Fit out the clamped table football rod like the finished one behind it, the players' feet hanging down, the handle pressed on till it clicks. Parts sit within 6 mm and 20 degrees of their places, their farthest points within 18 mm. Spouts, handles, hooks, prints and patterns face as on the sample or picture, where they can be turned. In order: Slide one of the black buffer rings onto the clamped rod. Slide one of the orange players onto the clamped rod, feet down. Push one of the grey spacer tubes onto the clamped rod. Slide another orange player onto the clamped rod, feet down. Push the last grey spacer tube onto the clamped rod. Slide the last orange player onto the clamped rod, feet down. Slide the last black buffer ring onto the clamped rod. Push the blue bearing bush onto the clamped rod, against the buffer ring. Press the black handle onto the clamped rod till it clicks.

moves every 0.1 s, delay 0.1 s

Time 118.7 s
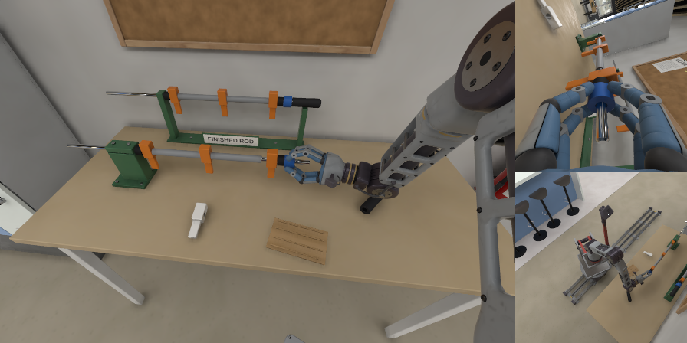C544 R525607372407506537504404526018t518483646i518517646m482517646r482483645e572518310 E530544

Ri502475488m502478490r502522491
Ri502475488m502478490r502522491
Ri502475488m502478490r502522491
Ri502475488m502478490r502522491
R500500500i502475488m502478490r502522491
Ri502475488m502478490r502522491
Ri502475488m502478490r502522491
Ri502475488m502478491r502522491
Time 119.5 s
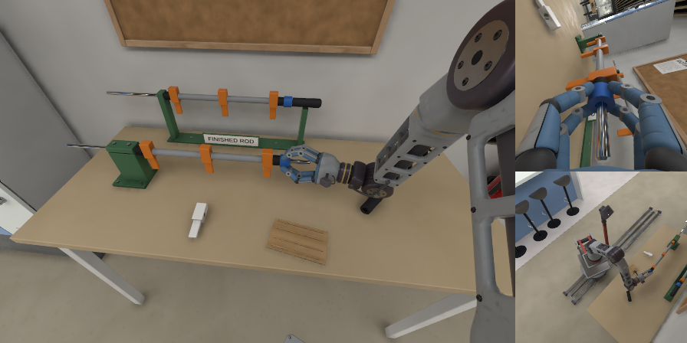C544 R521607372407506537504404526018t518483646i518517646m482517645r482483645e570518310 E530544

R500500500i502475488m502478491r502522491
Ri502475488m502478491r502522491
Ri502475488m502478490r502522491
Ri502475488m502478490r502523491
Ri502476488m502479491r502522491
Rt500507497i501488495m501489496r501511496
Rt500499500i500500501m500499500r500501500
Ri500501500m500501500r500499500
hold
Rt499500500i500501500
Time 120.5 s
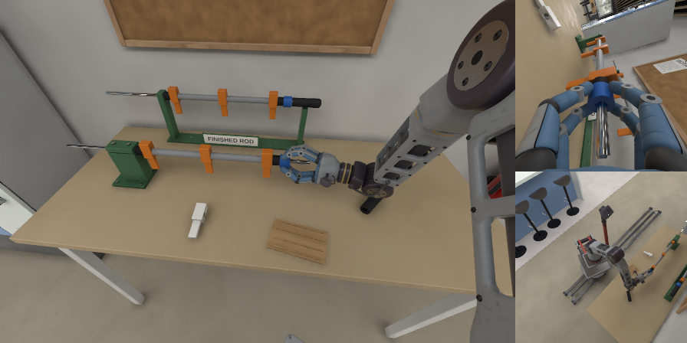C544 R521607372407506537504404526021t519481646i518518646m482519646r482481646e570518310 E530544

Rt500499500i500501500m500501500r500499500
Rt500495500i500505500m500504500r500495500
Rt500494500i500507500m500506500r500494500
Rt500494500m500506500r500494500
Rt500497500i500503500m500503500r500498500
